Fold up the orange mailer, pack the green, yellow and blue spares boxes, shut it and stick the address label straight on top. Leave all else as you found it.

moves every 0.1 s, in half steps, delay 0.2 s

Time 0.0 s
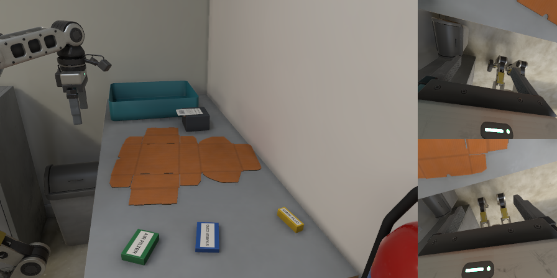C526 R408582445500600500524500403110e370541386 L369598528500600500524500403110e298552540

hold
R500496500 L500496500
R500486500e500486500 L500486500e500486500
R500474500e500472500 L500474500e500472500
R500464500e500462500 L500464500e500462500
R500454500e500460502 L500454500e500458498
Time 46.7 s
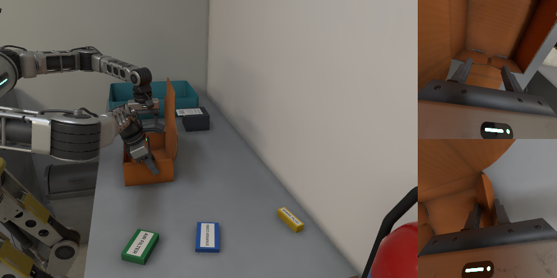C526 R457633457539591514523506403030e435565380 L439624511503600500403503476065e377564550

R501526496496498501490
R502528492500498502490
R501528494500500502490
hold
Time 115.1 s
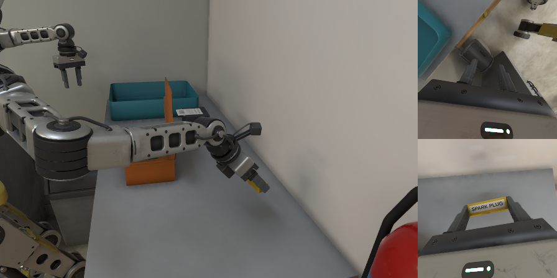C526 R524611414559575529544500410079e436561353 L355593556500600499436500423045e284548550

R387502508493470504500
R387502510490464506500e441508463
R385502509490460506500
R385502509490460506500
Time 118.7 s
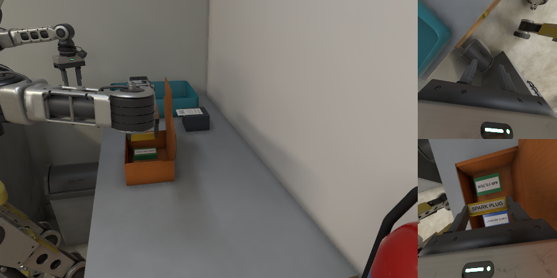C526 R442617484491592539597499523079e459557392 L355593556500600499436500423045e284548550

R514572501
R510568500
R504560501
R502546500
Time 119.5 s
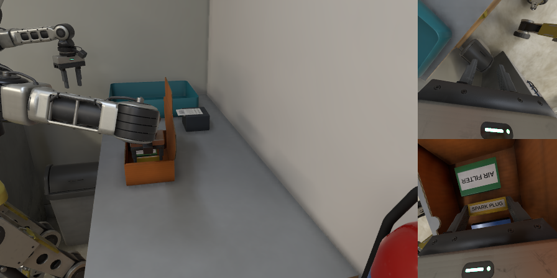C526 R445639484491592539597500524079e459565396 L355593556500600499436500423045e284548550

R501506496
hold
hold
hold
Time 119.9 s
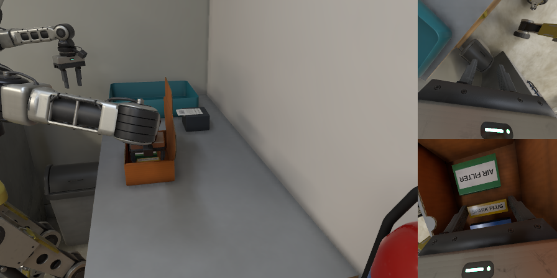C526 R445640484491592539597500524089e459565395 L355593556500600499436500423045e284548550

hold
R500474500
R500448500
R500426500e500468490
R496412501500500500480
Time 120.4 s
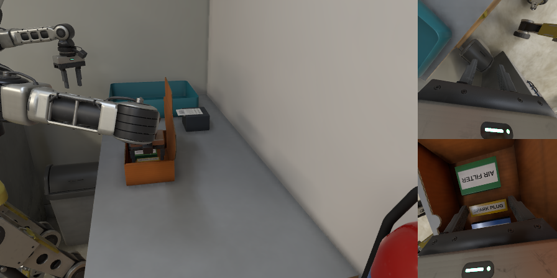C526 R445635484491592539597500524089e459563394 L355593556500600499436500423045e284548550

R483408512
R467412525498500501491
R452426538
R442440546500500500500
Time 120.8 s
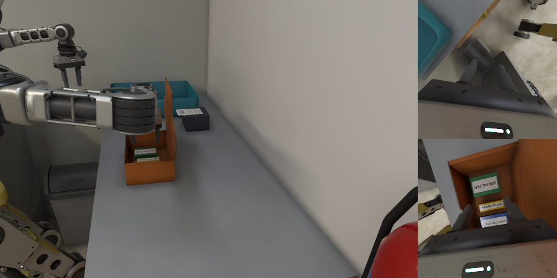C526 R441615486491592538597500524060e460557395 L355593556500600499436500423045e284549550

R444452544
R454462536
R474480521
hold
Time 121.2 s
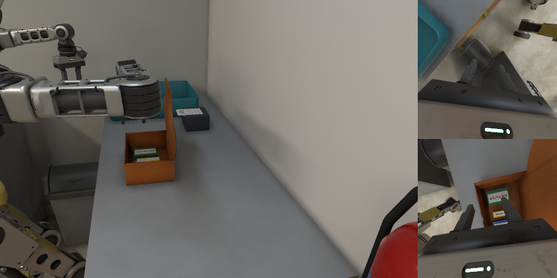C526 R429604495491592538597500523060e460552407 L355593556500600499436500423045e284549550

R500500500
R500500500
B500500499
B500500493
B500500482
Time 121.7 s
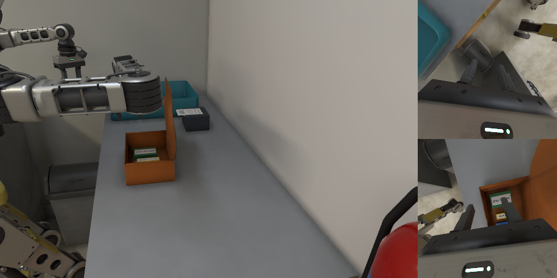C526 R428603496491592538597500523060e460552408 L355593556500600499436500423045e284549551

L500500500 B500500469
L502500500 B500500457
R500500498 L502500499 B500500447
B500500439
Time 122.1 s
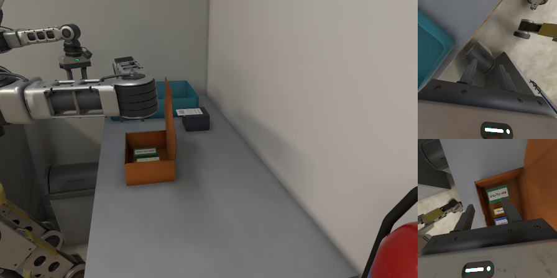C526 R433603488494592539599500515060e458552397 L366593554500600499429500429045e294549555

R500500498 B500500432
B500500427
L502500500 B500500425
B500500425
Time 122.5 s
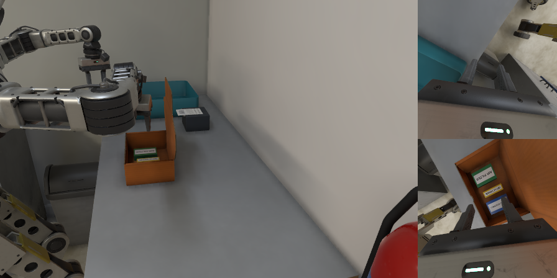C526 R443603466502592539600500494060e448552373 L390593545500600499416499445045e320549560

L500500500 B500500428
B500500433
R500500500 B500500439
B500500447
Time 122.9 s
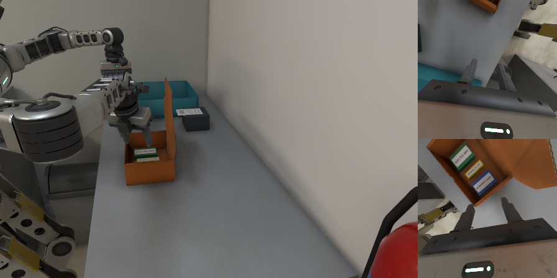C526 R447603442511592538596500473060e432552350 L413593531500600499406499465045e349549561

B500500458
L498500501 B500500470
R500500502 B500500482
hold
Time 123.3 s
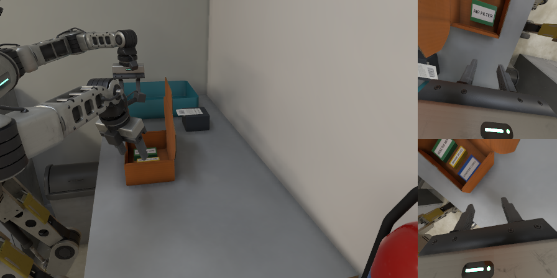C526 R447603427516592536592500460060e420552337 L425593519500600500402499478045e365549558

R501500502 L500500502
hold
hold
hold
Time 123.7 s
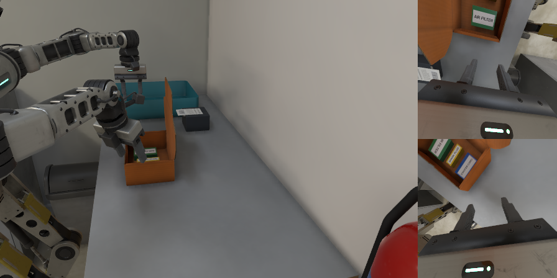C526 R447603426516592536591500459060e419552337 L426593519500600499402500479045e366549557

R505486514502490500500 L510488476490500498500
R509472529502480499500 L520474449482500496500
R511462540504472499500 L529464429475500494500
R514456544504468501488 L532460417471498493482
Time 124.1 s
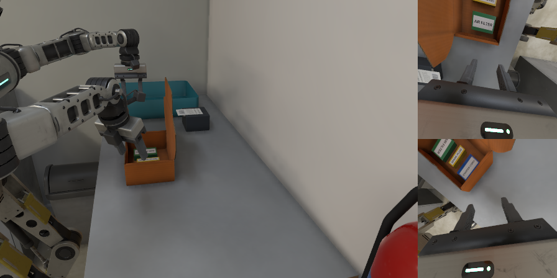C526 R448600429514592538594500466060e420551339 L428591513501600493402500479045e369548556

R524456547504466499500 L534456411469498493500
R531458549504464499482 L536454410467498492479e532492479
R543470543504464499500 L536454410465500492500e532490477
R555480538506466499500 L538454410465500492495
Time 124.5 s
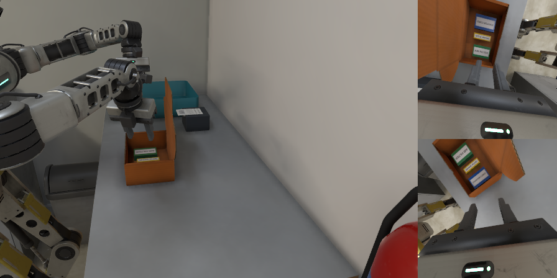C526 R453591439503590543600501491040e426549349 L436581494507595470402500478002e376547552

R560492531506466499500 L547454415467498492500
R564498526504468499500 L556454423467498492500
R561500521502476499500 L565456435467500492500
R553500519502486499500 L570458447469500493500
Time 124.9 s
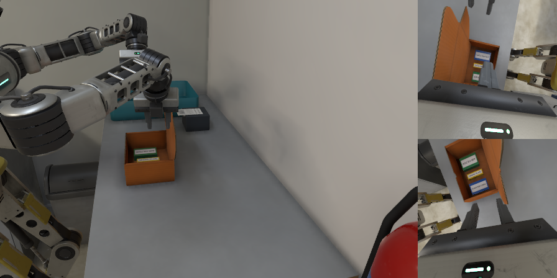C526 R466588446492589546599501517040e431551362 L446571475512584447403500477000e384547545

R533500510 L566464458473498493500
R512500503500500498500 L553470467479498495500
Re499490498 L529482480488500497500
L510496494497500497500
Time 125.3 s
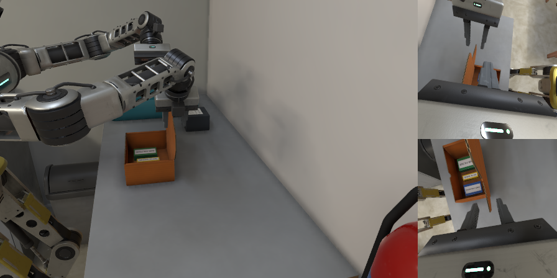C526 R473588449489588546597500523040e433552370 L460563466516571431403499477000e393549537

hold
hold
R500514498500500500497 L521500505e507492489
R500526498 L543500510e519488474
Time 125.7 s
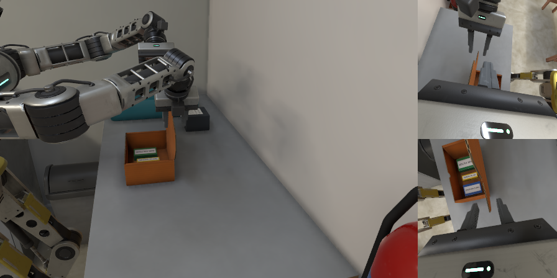C526 R473588449489588546597500523040e433551369 L461562465517570430403500477000e393550536

R502536499 L557508512
R500538500500500500493 L557520512
R500536500 L537536507
R500528500 L514542503
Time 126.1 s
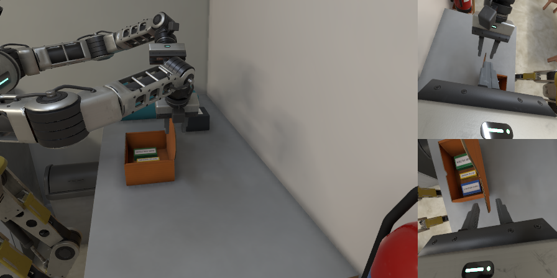C526 R473595449489588546597500523030e433554369 L472564467516570430403500477000e399549529

R500516500 L501528502
hold
L499500498
hold
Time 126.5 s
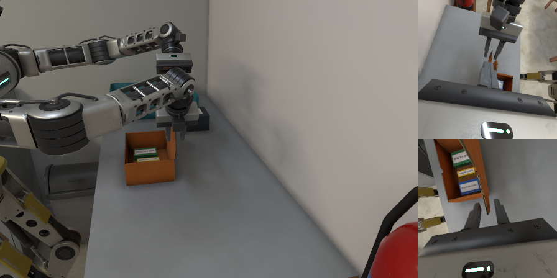C526 R474599448489588546597500523030e433556368 L474570468517570430403500477000e399552529

hold
hold
R500500502
hold
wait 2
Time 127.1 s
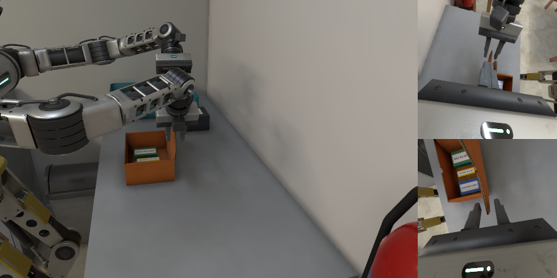C526 R474599449489588546597500523030e433556368 L474570468517570430403500477000e399552529

R500500500500500500470
hold
hold
hold
hold
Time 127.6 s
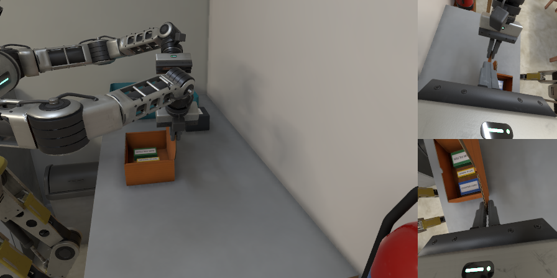C526 R473599449489588546597500523002e433556369 L474570468517570430403500477000e399552529

hold
L488502497
L467504492504500501500
L451510490508500502500e478496534
L445522489511500505500
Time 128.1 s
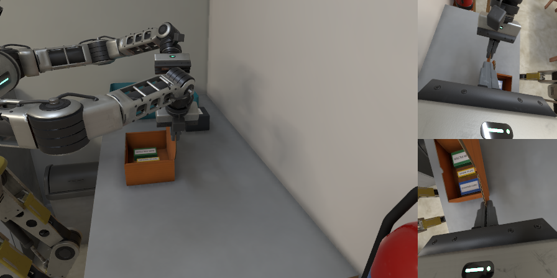C526 R473599449489588546597500524002e433556369 L471570467517570431403501477000e397552531

L449538490513500505500
L455552491513502505500
L461562493513502505500
L466566494513500505500
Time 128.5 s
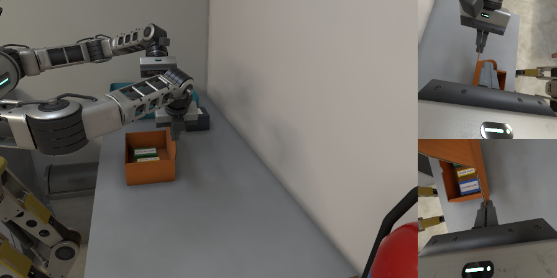C526 R473599449490588546597499524002e433556368 L460576464516576437403501477000e393553537

L474564496513500505500
L490564500513502505500e503508497
L508560502511502505500
L519548505509502504500
